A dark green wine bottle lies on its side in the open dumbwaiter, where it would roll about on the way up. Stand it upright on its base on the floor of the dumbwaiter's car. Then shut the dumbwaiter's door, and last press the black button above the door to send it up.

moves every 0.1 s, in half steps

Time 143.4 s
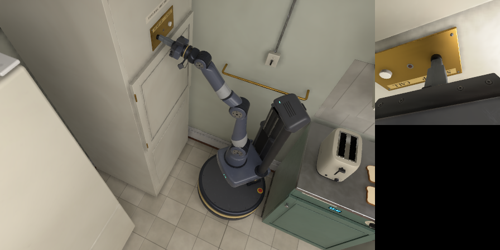C555 R468682500412476541458500409000e573758455

R491498505
R490498507
R488500508
R486500509
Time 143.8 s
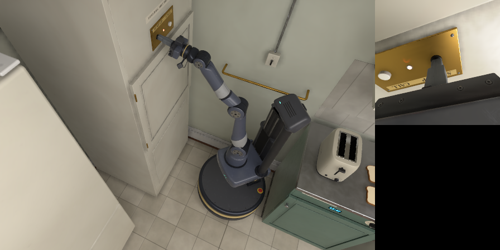C555 R467682501412476541458500409000e571759456

R499500503
hold
hold
hold
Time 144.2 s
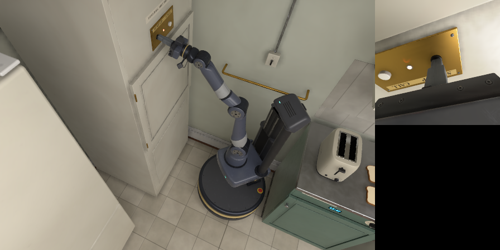C555 R467682501412476541458500409000e572758455

hold
hold
R511504496
R526508490500500500540
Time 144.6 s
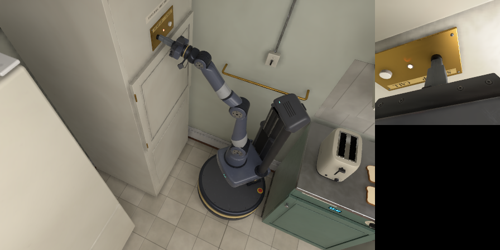C555 R468682500412476541458500409000e573758455

R544512480500500500540
R558512471500502500540
R569512465500500500540
R569514467500500500540
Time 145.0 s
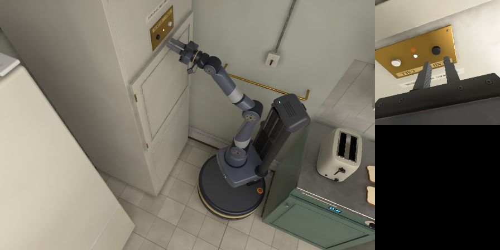C555 R481685494412475541458500409033e590756448

R562514472499500498540
R553512475499500498540
R538510481500500500540
R524506488500500500540
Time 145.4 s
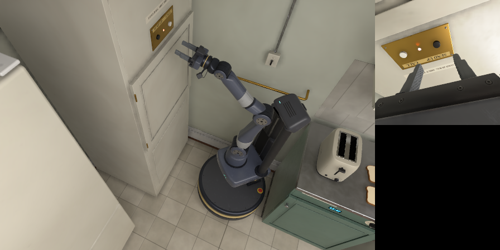C555 R492688489412475541458500409069e603757443

R511504494499500498540
R502500499499500498537
hold
hold
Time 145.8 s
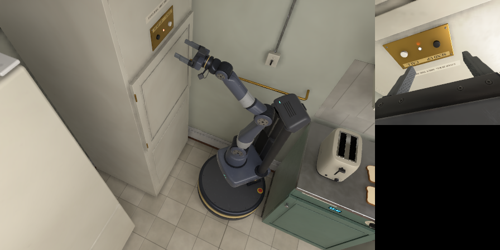C555 R492688489412476541458500409105e604757443

hold
hold
hold
hold
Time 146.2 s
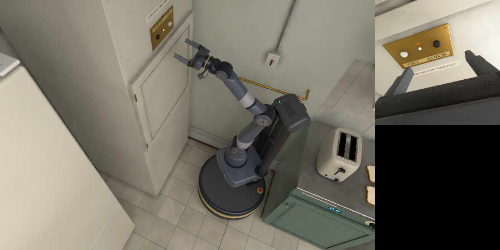C555 R492688489412476541458500409110e604757443

hold
hold
hold
hold
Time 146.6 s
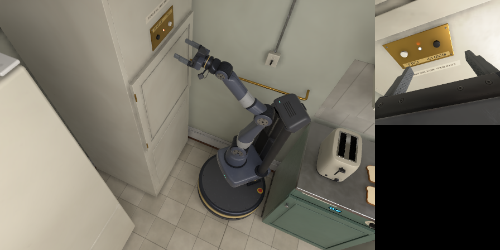C555 R492688489412476541458500409110e604757443

hold
hold
hold
hold
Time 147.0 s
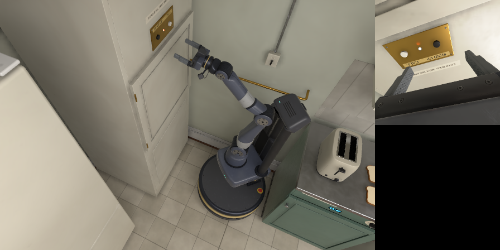C555 R492688489412476541458500409110e604757443

hold
hold
hold
hold
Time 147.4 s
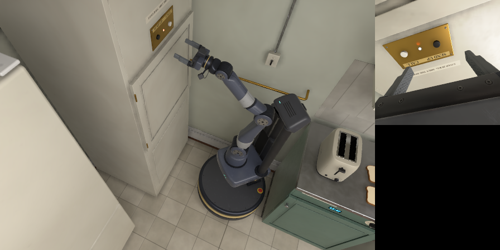C555 R492688489412476541458500409110e604757443

hold
hold
hold
hold
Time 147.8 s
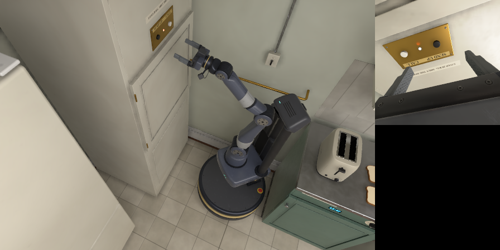C555 R492688489412476541458500409110e604757443

hold
hold
hold
hold
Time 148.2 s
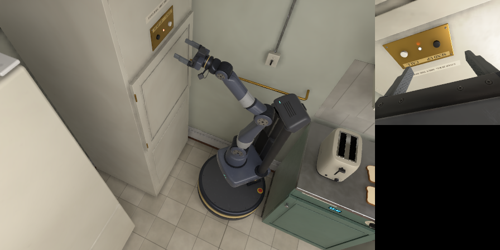C555 R492688489412476541458500409110e604757443

done
